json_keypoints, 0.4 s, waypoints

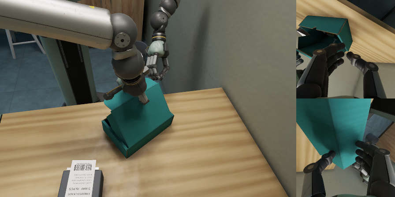R 521 7 994, -25 32 -91, -97 -5 25, 51, tips 0 -35 145, 23 32 147, 0 33 146, -23 33 147. L 467 174 933, 62 -44 -65, 27 89 -35, 4, tips 0 11 143, 23 -10 146, 0 -11 146, -23 -10 146. Base. Camera 868 -277 1515, -44 45 -77, 63 77 9
{"right": {"points": [551.3, -32.0, 1103.0, 554.9, 8.6, 984.8, 486.8, 4.9, 1002.4], "thumb": [0.0, -35.2, 145.3], "index": [23.0, 32.3, 146.5], "middle": [0.0, 33.0, 146.4], "ring": [-23.0, 32.5, 146.6]}, "left": {"points": [392.5, 227.0, 1011.2, 469.8, 184.6, 929.0, 463.2, 162.9, 937.6], "thumb": [0.0, 11.2, 143.5], "index": [23.0, -10.2, 146.1], "middle": [0.0, -10.8, 146.0], "ring": [-23.0, -10.4, 146.0]}, "base": [0.0, 0.0, 0.000]}

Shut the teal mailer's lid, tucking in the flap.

{"right": {"points": [552.1, -32.1, 1102.0, 554.3, 8.4, 984.0, 488.2, 4.8, 1001.4], "thumb": [0.0, -33.2, 144.3], "index": [23.0, 31.8, 146.5], "middle": [0.0, 33.5, 146.3], "ring": [-23.0, 32.3, 146.6]}, "left": {"points": [465.1, 231.2, 1015.1, 502.2, 177.1, 913.9, 499.6, 158.0, 925.8], "thumb": [0.0, 13.3, 144.2], "index": [23.0, -11.2, 146.4], "middle": [0.0, -11.1, 147.2], "ring": [-23.0, -10.9, 147.2]}, "base": [-0.1, 0.0, 0.000]}
